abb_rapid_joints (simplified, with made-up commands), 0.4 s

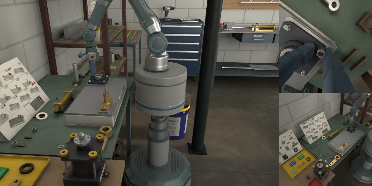R joints -8 24 127 0 29 165, 441 57 930, -1 0 -100, 38 -92 -1, 28. Torso joints 207. Base. Camera -32 1458 1441, 11 -91 -41, -99 -12 0
MoveAbsJ [-7.9,23.7,127.4,0.4,29.5,165.1], v10, fine, tool0;
g_MoveTo 27.6;
Set_torso [206.7];
Set_base [0.0,0.0,0.0];

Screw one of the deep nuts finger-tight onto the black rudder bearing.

MoveAbsJ [-8.1,24.0,126.8,0.1,29.9,152.9], v10, fine, tool0;
g_MoveTo 27.9;
Set_base [0.1,0.0,0.0];
